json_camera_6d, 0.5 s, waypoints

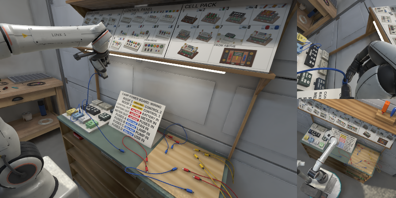R -272 -133 794, 10 71 70, -60 -52 61, 0, tips 23 51 154, 27 78 157, 9 64 89, -14 61 79, -31 60 72. Base. Camera 662, 6 -91 -40
{"arm": {"position": [-0.272, -0.133, 0.794], "rotation": [-0.796, 0.478, -0.372, -0.597, -0.515, 0.615], "gripper": 0.000, "thumb": [0.023, 0.051, 0.154], "index": [0.027, 0.078, 0.157], "middle": [0.009, 0.064, 0.089], "ring": [-0.014, 0.061, 0.079], "little": [-0.031, 0.060, 0.072]}, "base": [0.000, 0.000, 0.000]}

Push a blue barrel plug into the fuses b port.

{"arm": {"position": [-0.377, -0.090, 0.879], "rotation": [-0.820, 0.223, -0.527, -0.551, -0.557, 0.622], "gripper": 0.000, "thumb": [0.026, 0.067, 0.148], "index": [0.029, 0.062, 0.148], "middle": [0.009, 0.064, 0.089], "ring": [-0.014, 0.062, 0.078], "little": [-0.031, 0.060, 0.072]}, "base": [0.000, 0.000, 0.000]}
